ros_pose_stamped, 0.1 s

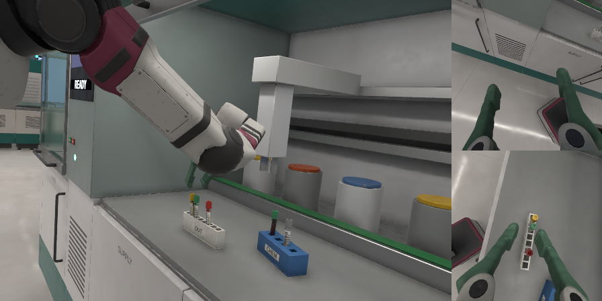R 527 -300 163, 42 39 -82, 67 -74 -1, 31. L 453 453 193, 58 -51 -63, -32 -86 41, 100. Camera -369 -489 360, 98 13 -12, 14 -99 9
right_pose: {position: {x: 0.5269, y: -0.3002, z: 0.1634}, orientation: {x: -0.890, y: -0.343, z: -0.278, w: 0.113}}
right_gripper: {position: 0.0313}
left_pose: {position: {x: 0.4535, y: 0.4529, z: 0.1925}, orientation: {x: 0.901, y: -0.078, z: 0.343, w: 0.255}}
left_gripper: {position: 0.1000}

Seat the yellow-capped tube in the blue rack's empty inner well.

right_pose: {position: {x: 0.5527, y: -0.2958, z: 0.1573}, orientation: {x: -0.891, y: -0.342, z: -0.280, w: 0.106}}
left_pose: {position: {x: 0.4531, y: 0.4532, z: 0.1926}, orientation: {x: 0.900, y: -0.078, z: 0.343, w: 0.256}}
